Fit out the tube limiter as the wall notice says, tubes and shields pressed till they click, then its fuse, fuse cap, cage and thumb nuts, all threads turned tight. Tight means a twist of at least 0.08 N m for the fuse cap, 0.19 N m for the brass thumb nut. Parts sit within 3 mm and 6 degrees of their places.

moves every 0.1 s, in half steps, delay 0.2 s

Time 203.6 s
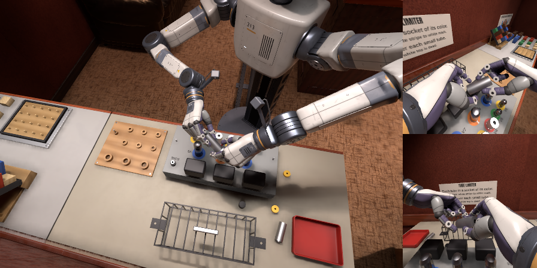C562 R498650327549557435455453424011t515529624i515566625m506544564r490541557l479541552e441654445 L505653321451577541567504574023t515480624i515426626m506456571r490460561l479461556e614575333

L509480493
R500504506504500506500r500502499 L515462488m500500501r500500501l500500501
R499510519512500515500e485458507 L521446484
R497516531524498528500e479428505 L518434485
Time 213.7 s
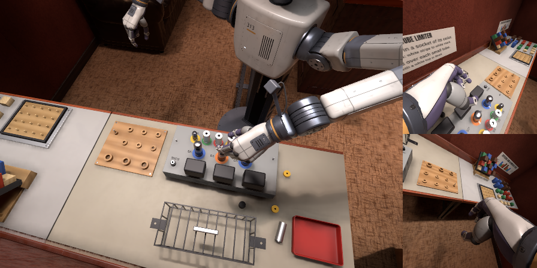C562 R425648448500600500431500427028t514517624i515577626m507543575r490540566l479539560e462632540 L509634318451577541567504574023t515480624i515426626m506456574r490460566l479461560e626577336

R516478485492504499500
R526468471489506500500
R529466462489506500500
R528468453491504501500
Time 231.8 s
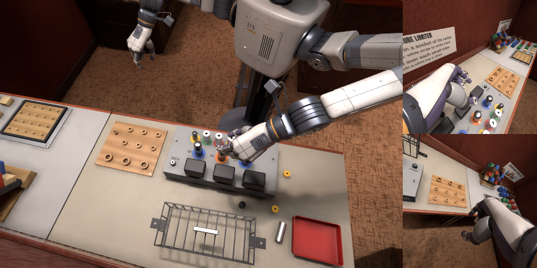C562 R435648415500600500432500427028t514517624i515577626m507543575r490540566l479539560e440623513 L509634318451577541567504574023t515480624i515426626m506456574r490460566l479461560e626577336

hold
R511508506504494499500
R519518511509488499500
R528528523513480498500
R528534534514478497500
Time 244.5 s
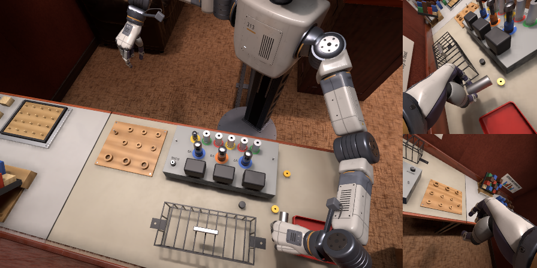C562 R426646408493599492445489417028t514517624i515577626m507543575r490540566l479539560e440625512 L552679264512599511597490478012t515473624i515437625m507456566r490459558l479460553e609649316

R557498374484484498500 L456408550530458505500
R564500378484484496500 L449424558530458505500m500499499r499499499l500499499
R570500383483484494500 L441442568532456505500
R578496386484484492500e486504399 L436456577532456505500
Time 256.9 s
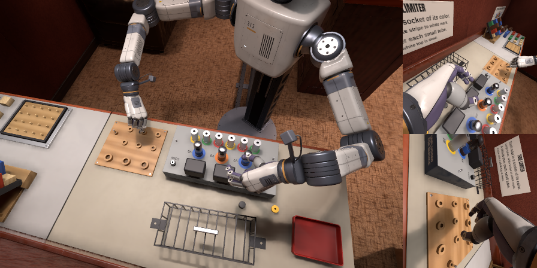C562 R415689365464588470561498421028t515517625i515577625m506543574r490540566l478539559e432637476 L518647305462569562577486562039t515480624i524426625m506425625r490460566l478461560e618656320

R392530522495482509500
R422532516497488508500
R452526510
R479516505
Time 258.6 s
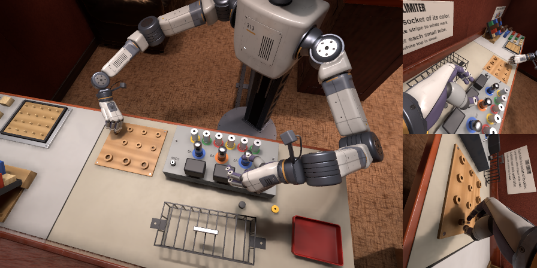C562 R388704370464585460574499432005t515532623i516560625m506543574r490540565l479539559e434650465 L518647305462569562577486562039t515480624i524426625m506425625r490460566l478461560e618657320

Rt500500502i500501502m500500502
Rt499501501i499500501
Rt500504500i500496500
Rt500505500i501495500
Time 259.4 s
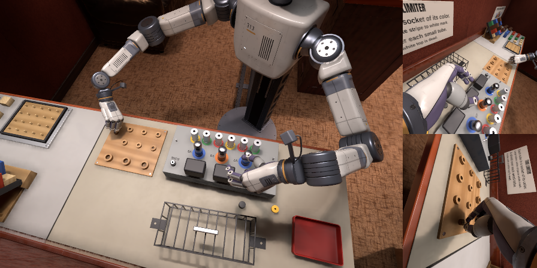C562 R388704370464585460574499432000t515537625i516556626m506543574r490540566l479539560e434650465 L518647305462569562577486562039t515480624i524426625m506425625r490460566l478461560e618657320

Rm500500497r500500497l500500498
Rr500501498l500500498
hold
hold
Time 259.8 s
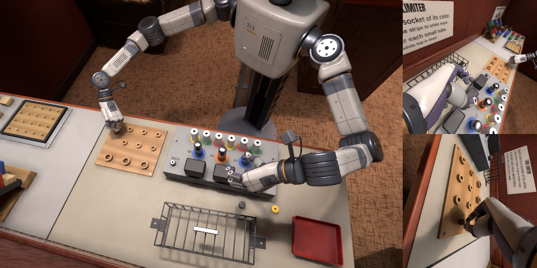C562 R388704370464585460574499432000t515538625i516556626m506543572r490540564l479539558e434650465 L518647305462569562577486562039t515480624i524426625m506425625r490460566l478461560e618657320

R501472498 L503520492491508501500t500497500i500501500m500501500r500500499
R509446493 L505542485483518500500r500500498l501500499
R539428476499494502500 L510562478470530500500t500498500r500500499l501500500
R573434457500488500500e492466504 L511568476464536500500t500498500i500502500m500502500r500500499l500500499
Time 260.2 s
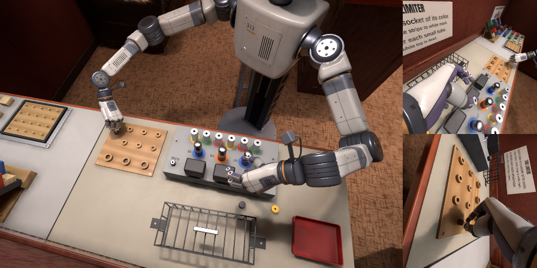C562 R388700369464584460574499432000t515538625i516556626m506543571r490541563l478539557e434648466 L519650304465572560580489559037t515478624i524427625m506426625r490460565l479461559e618658320

R599446440500482500500 L511568476460540500500i500501500m500501500r500500501l500500501
R605458434500478500500 L508566477458542499500t500497500i500501500m500501500r500500499l500500499
R610470432500474500500 L507562481456542499500t500501500m500501500r500500501l500500501
R610474432498472499500e505488457 L506560483456542499500
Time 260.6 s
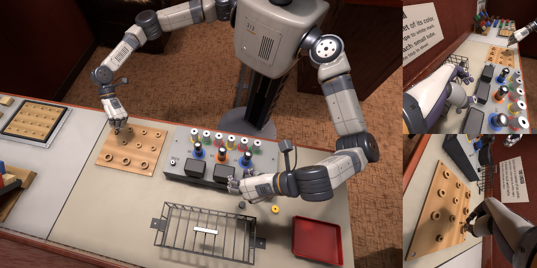C562 R404689360468584457580500440000t515538625i516556626m506543571r490541563l478539557e433643465 L521664299479585548592501538033t515476624i524428625m506427625r490460565l479461559e617661321

R611478434500472500500e508492450 L508556484458542499500
R612478432500472500500e512494445 L511558483458544499500
R613478431498472499500e514496437 L510558484458544499500
R611478430498472499500 L508560484458542499500
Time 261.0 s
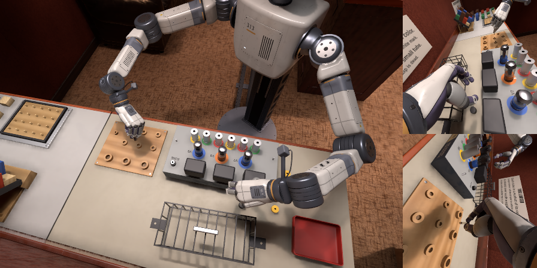C562 R426685347476584452590500456000t515538625i516556626m506543571r490541563l478539557e434641456 L523675295490596526599507510034t515478624i524428625m506428625r490460566l479461560e616662322

R612480432498474499500 L511564483456542499500
R610482432500476500500 L511568481458542499500
R604486438500480500500e528492429 L513572481460540500500
R591494444500486500500t502503499m500500499e527490438 L511574481464536500500
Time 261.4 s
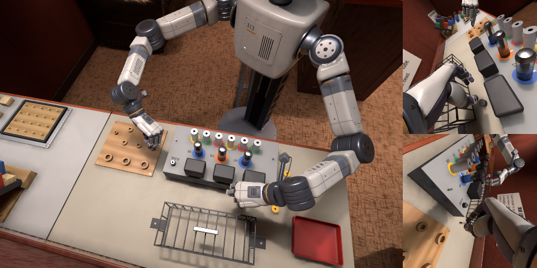C562 R447681334485584448596500471000t515538625i516556626m506543571r490541563l478539557e438641443 L525687290495600500598505480034t515478624i524428625m506428625r490460566l479461560e617665323

R560510464498492499500 L510566484475526499500
R530520481 L506550489485516499500
R508518495 L503530497494506500500
R503508499500500500500
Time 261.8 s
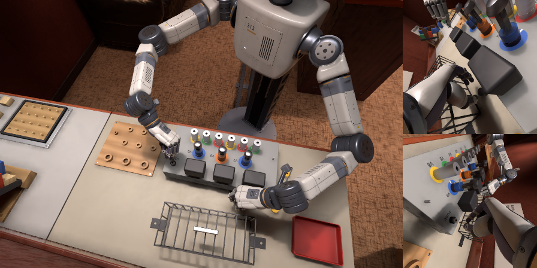C562 R460682326488584446598500478000t516537624i516555626m506543570r490541563l478539557e443641434 L527700287494598484592500462034t515478624i524428625m506428625r490460566l479461560e618668325

hold
hold
hold
Rt499503499
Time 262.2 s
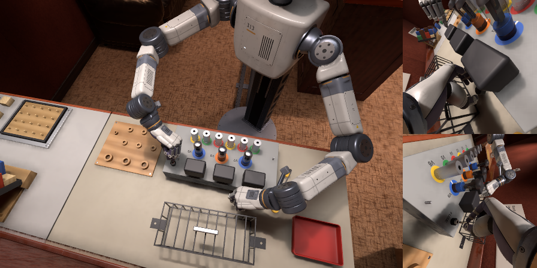C562 R461683325488584446598500478000t516537624i516555626m506543570r490541563l478539557e443641434 L527701287493598482592499461034t515478624i524428625m506428625r490460566l479461560e618668325

hold
hold
R498502499501500496500
R499504497502500494500
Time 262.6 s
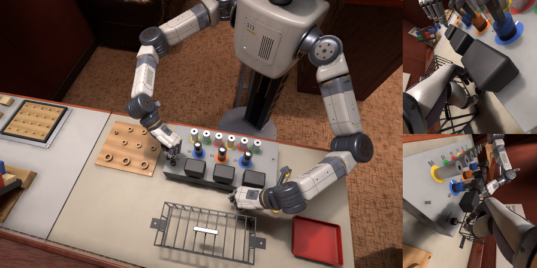C562 R461683325488584446598500478000t515537624i516555626m506543570r490541563l478539557e443641434 L527701287493598482592499461034t515478624i524428625m506428625r490460566l479461560e618668325

R499508497
R500510500
R500512500
R500510500
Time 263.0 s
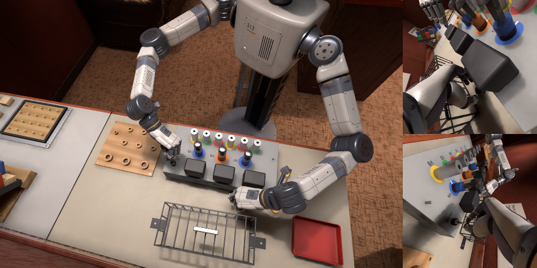C562 R461684325491584447598497478000t515537624i516555626m506543570r490541563l478539557e443642433 L527701287493598483592499461034t515478624i524428625m506428625r490460566l479461560e618668325

R500508500
hold
hold
hold
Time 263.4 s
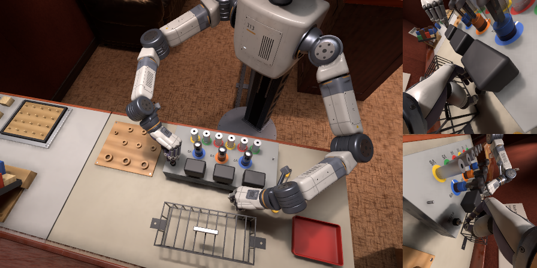C562 R461685325491584447598497478000t515538624i516555626m506543570r490541563l478539557e444643434 L527701287493598482592499461034t515478624i524428625m506428625r490460566l479461560e618668325

hold
R500490500
R500482500
R502482501
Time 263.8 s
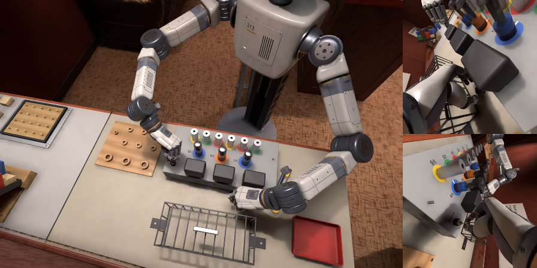C562 R461685325491584447598497478000t515538624i516555626m506543570r490541563l478539557e443643434 L527701287493598483592499461034t515478624i524428625m506428625r490460566l479461560e618668325

R503490503
hold
hold
hold
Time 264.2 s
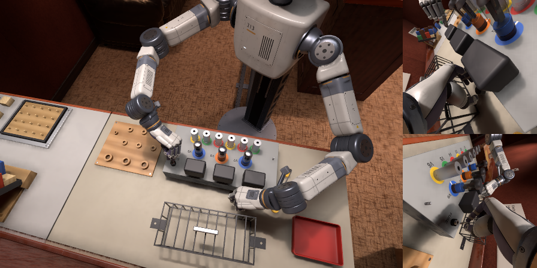C562 R461682326491584447598497478000t515538624i516555626m506543570r490541563l478539557e443642434 L527701287493598483592499461034t515478624i524428625m506428625r490460566l479461560e618668325

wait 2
R499504497505500491500
R497508497509500486500
R497508497509500488500
hold
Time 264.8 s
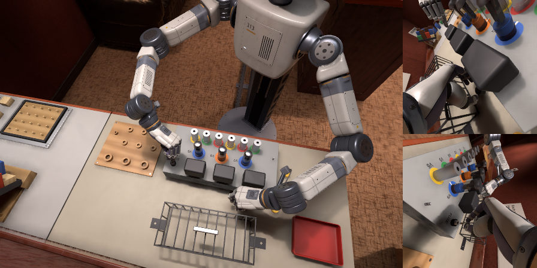C562 R461683325494586450597494478000t515538624i516555626m506543570r490541563l478539557e444643432 L527701287493598482592499461034t515478624i524428625m506428625r490460566l479461560e618668325

R500500500501500498500
hold
hold
hold
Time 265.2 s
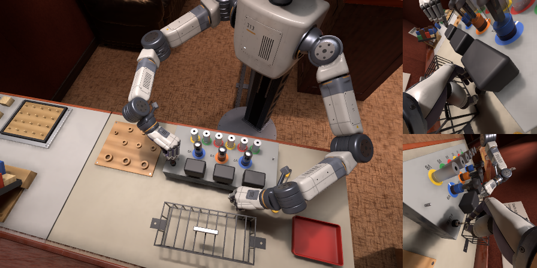C562 R461684325497587451597491478000t515538624i516555626m506543570r490541563l478539557e445643431 L527701287493598482592499461034t515478624i524428625m506428625r490460566l479461560e618668325

R500500500498500499500
R502502501494500500500
R499504502
R499508502
R500510500
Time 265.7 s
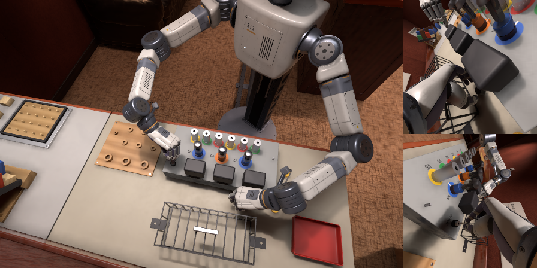C562 R461684325497586449597491478000t515538624i516555626m506543570r490541563l478539557e444644433 L527701287493598483592499461034t515478624i524428625m506428625r490460566l479461560e618668325

R501510498
R501506498
hold
hold
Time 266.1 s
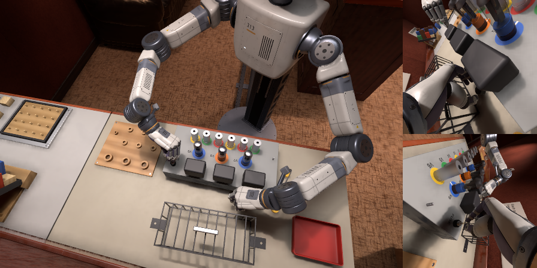C562 R461685325497586449597491478000t515538624i516555626m506543570r490541563l478539557e445645432 L527701287493598483592499461034t515478624i524428625m506428625r490460566l479461560e618668325

hold
hold
R500504500 L500520500
R499508502 L502538501499500502500
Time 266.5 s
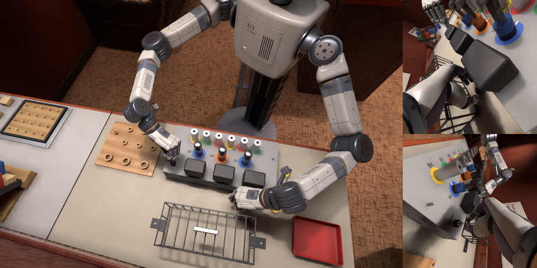C562 R461686325497586449597491478000t515538624i516555626m506543570r490541563l478539557e445645432 L527701287493598483592499461034t515478624i524428625m506428625r490460566l479461560e618668325

R499514502 L502548501
R499516502 L501538498
R500516500 L500522500
R500512500499500502500
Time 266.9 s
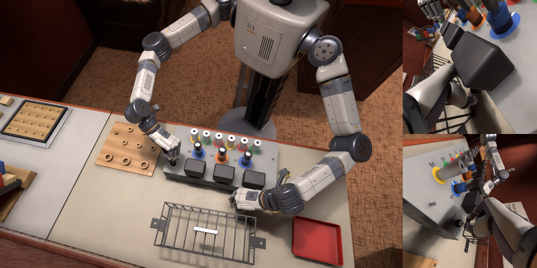C562 R461688326497586449597491478000t515538624i516555626m506543570r490541563l478539557e445646433 L527709287493598482592500461034t515478624i524428625m506428625r490460566l479461560e619671327

L500500500
hold
hold
hold
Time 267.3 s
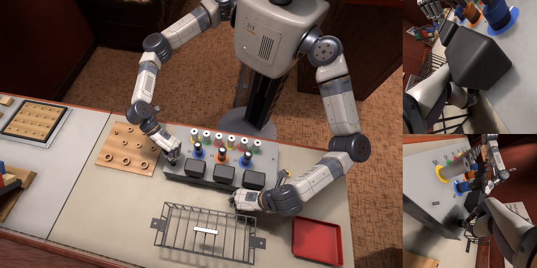C562 R461689325496586448597492478000t515538624i516555626m506543570r490541563l478539557e445647433 L527710287492598482592500461034t515478624i524428625m506428625r490460566l479461560e619671327

hold
Rt501502500i500498500 Lt500495500i500504500m500505500
Rt500501500i500499500
Rt500498500i500502500 Lt500495500i500505500m500505500
Rt500496500i500504500 Lt500495500i500505500m500505500
Rt500489500i499512499m500500501r500500501l500500501 Lt500496500i500505500m500505500
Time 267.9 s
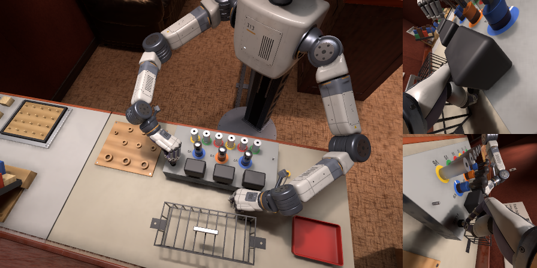C562 R461689326496586448597492478000t515537625i516556626m506543570r490541563l478539557e445647433 L527709287492598482592500461026t515474624i524432625m506432625r490460566l479461560e619671327

Rt500492500i499510499m500500502r500500502l500500502 Lt500496500i500505500m500505500
Ri499506500m500500502 Lt500501500i500499500m501505500
Rm500500502r500500502 Li500499500m501505500
Rm500500502l501500501 Lt500495498i500503499m500501499
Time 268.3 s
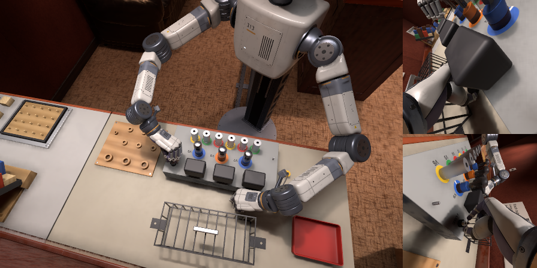C562 R461689326496586448597491478012t515528625i515566625m506543572r490541564l478539558e445647433 L527709287492598482592500461018t515471625i524436626m506438626r490460566l479461560e619671327

Lt501489497i499506499m499501498r500500498l500500498
Ri500499499 Lt500491498i499504499r500500497l501500497
Li499504499m500503499r500500497
R499492502 L500484500t501492499r500500497l501499497
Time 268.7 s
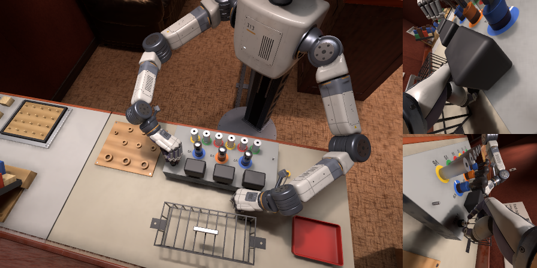C562 R461689325496586448597492478013t515527625i515567626m507543574r490541566l479539559e445647433 L527709287492598482592500461017t515470624i524437625m506439625r490460565l478461559e619671327

R500476506e491482507 L497454501r500500497
R500458523e480474525 L489414507500502500500t501492498i500505499r500500497l500500498
R499448549e469474550 L475386516500504500500r500500497l500500498
R497446571e462474569 L456372527500508500500t501492498l500500498
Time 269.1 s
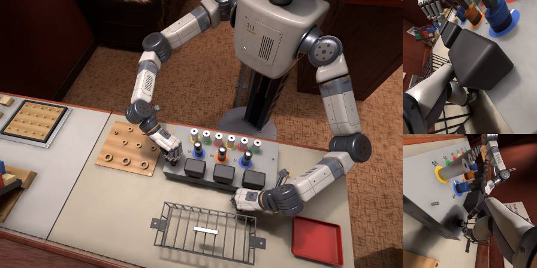C562 R461687326496586449597492478012t515527625i515566625m507543574r490541566l479539559e443644435 L527704287492598482592500461017t515470625i524437625m506439625r490460561l479460555e619669325

R495446583 L438374535501510498500m500504498r500499498l500499498
R496448586 L420390543501512498500t501491498
R496450586 L406416553501512498500r500499498l500499499
R496452586 L390442562502514501500l500499499
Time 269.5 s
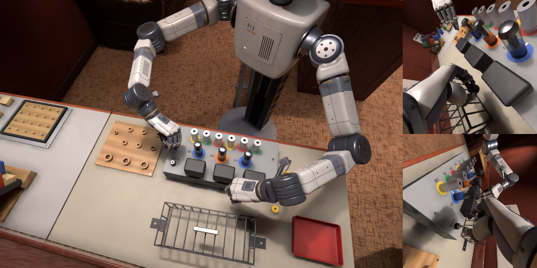C562 R460676339496585448597492478012t515527625i515566625m507543574r490541566l479539559e436640449 L518681292492598483590500456016t515470624i524437626m506439625r490459558l479460553e607662320

R497452589 L381464569502514501500r499499499l500499499
R497458584e486478580 L374484571500514500500t502490497i499506498
R498460574e490480573 L373496573500514500500r500499499
R498468559e495484556 L374506571500514500500r500498499
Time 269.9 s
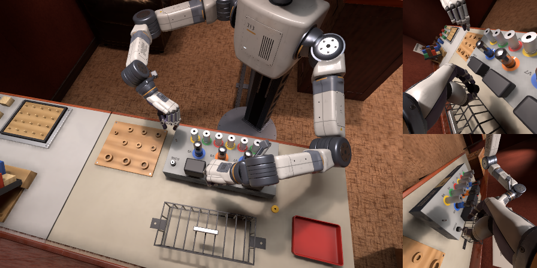C562 R460667356496585448597492478012t515527625i515566625m507543574r490541566l479539559e432636465 L498671304491598484586500448016t515469624i524437626m507439625r490458557l478458551e586659319

R499476544e498492542 L375516569500512500500
R500486530e499490527 L382530566499510502500
Re500496513 L395546560499508502500
L425552543
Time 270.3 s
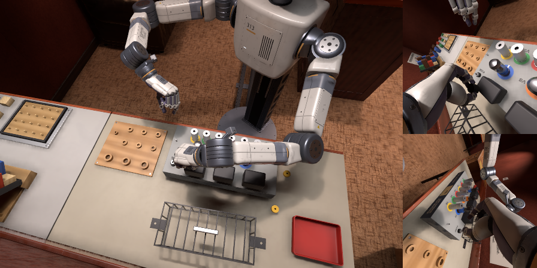C562 R459661367496585448597492478012t515527625i515566625m507543574r490541566l479539559e431634474 L474672317490598485581499441016t515469624i524437625m507439625r490457556l478458551e565657325

L458550523500502500500
L485538507
L497520501
hold
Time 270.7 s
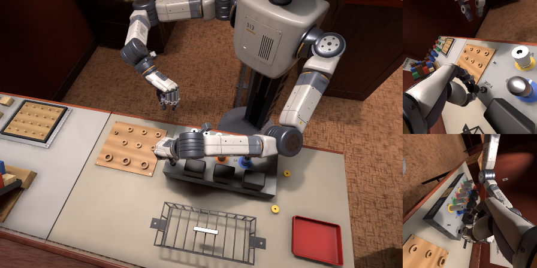C562 R459661368496586448597491478012t515527625i515566625m507543574r490541566l479539559e431634474 L460681324490598485579499439016t515469624i524437625m507439625r490457556l478458551e557659330

hold
hold
L500500500
hold
hold
